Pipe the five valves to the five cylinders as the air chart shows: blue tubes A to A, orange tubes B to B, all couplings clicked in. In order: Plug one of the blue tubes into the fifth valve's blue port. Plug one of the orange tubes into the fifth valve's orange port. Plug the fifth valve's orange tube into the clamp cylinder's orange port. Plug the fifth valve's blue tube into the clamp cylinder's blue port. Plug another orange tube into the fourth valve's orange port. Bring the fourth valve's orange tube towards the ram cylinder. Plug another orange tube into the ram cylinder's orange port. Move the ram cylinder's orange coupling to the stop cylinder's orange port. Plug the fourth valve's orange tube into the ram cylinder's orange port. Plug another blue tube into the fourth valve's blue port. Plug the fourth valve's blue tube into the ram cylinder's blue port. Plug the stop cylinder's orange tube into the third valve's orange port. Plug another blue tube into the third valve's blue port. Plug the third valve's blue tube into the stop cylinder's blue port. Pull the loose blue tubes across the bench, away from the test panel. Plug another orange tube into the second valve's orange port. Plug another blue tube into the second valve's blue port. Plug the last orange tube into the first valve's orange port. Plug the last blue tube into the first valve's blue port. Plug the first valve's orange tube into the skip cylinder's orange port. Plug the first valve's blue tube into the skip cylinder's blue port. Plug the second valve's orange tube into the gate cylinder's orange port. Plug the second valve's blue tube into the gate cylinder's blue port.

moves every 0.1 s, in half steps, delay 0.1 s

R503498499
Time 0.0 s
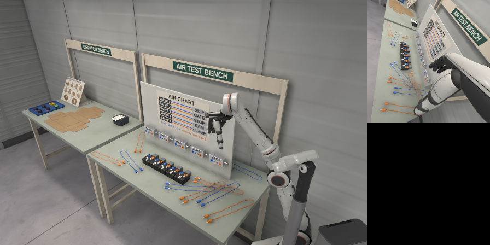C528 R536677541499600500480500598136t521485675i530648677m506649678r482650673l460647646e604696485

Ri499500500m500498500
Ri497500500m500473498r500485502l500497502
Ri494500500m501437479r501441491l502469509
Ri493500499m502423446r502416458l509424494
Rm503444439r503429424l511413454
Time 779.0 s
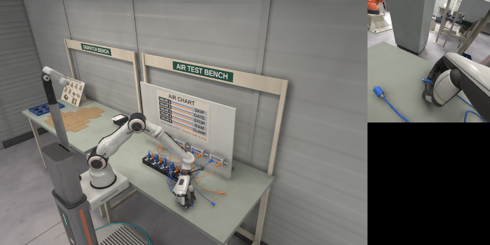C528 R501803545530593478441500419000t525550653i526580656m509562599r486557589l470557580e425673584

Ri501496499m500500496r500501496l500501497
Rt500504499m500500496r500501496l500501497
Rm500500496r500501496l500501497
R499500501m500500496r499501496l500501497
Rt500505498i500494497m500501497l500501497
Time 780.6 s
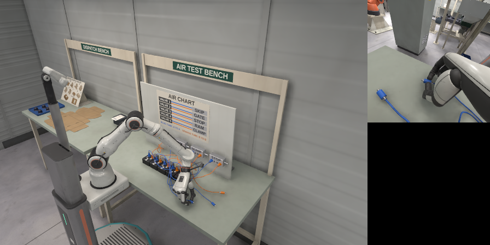C528 R501796545530593478441500419000t524550654i526579657m509565587r485562579l468560571e421669584

R497474500
R499486501
R497494500
hold
R499498499
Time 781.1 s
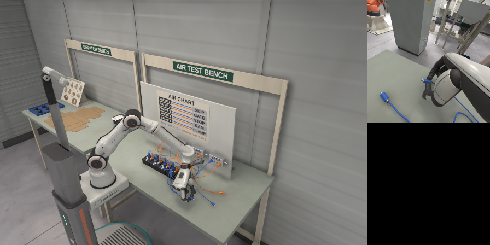C528 R501790545530593478441500419000t524550654i526579657m509564588r485562579l468560571e418667584

hold
hold
R495480506
R491458513499496499500
R483438525497490500500t502511496i501490495l501499501
R475428537497486500500
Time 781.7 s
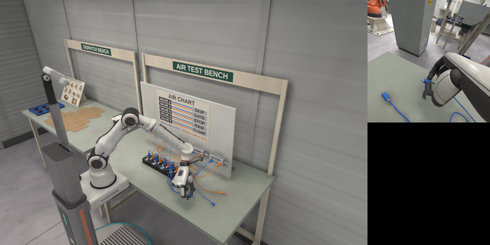C528 R500785547531593478443500418000t524550654i526579657m509564588r485562579l468560571e416665584

R469424553497484500500t502513494i502488493
R462426560497482500500t503515493i503486492
R459428570497478500500t503517492i503484491
R457436572496478499500t503519491i504482490
R453442576494476500500t503521489i504481488
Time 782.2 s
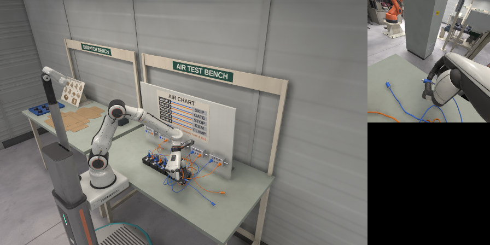C528 R492767561535592481457498410000t525550654i526579656m509564588r485562579l469559572e397653588

R452448578496476502500
R451456582497476500500
R452464584497476500500i504481489
R450470586497476500500
R448478588497476500500
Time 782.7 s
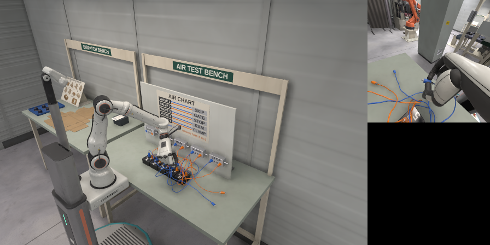C528 R479752585540591486480493402000t525551654i526578656m509564588r485562579l469559572e377646589

R449482591497476503500
R449486591497476503500
R449490591499474501500
R447496589499474501500
R449498591499474501500
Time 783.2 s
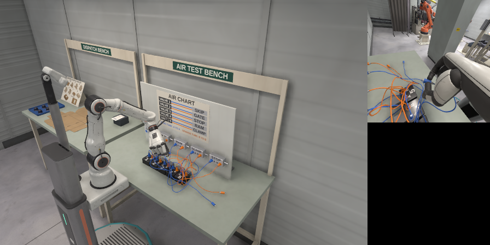C528 R466748607542590491501490401000t525551654i526578656m509564588r485562579l469559572e367644588

R449502591497476500500
R450504589499476501500
R449508591499474501500
R450510589499474501500
R449510591499474501500
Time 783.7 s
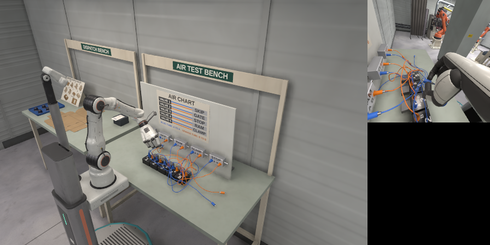C528 R451749635544590498526485404000t525551654i526578656m509564588r485562579l469559572e365644591

R450512592499472501500
R451516591497472503500
R451522588497472503500
R453526589499470501500
R457534587499470501500
